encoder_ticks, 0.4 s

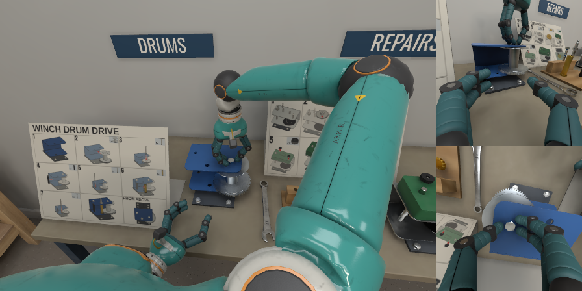R joints 109 67 -100 96 -74 73 136, 503 -244 142, -1 -1 -100, -1 100 -1, 19, tips 0 -18 145, 12 18 146, -12 19 146. L joints 13 11 -55 112 -56 -26 148, 375 -123 76, 79 -61 0, -61 -79 -1, 62, tips 0 40 146, 12 -39 147, -12 -39 147. Torso joints 464. Base. Camera -11 -182 648, 75 -4 -66, -10 -99 -6
3290,2809,907,3138,1201,2875,3596,19,0,-18,145,12,18,146,-12,19,146,2191,2170,1425,3325,1412,1751,3731,62,0,40,146,12,-39,147,-12,-39,147,464,0,0,2048

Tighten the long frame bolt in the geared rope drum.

3268,2811,947,3138,1183,2895,3036,23,0,-22,147,12,19,147,-12,19,146,2194,2171,1424,3328,1414,1749,3729,63,0,41,146,12,-39,147,-12,-39,147,463,0,0,2048
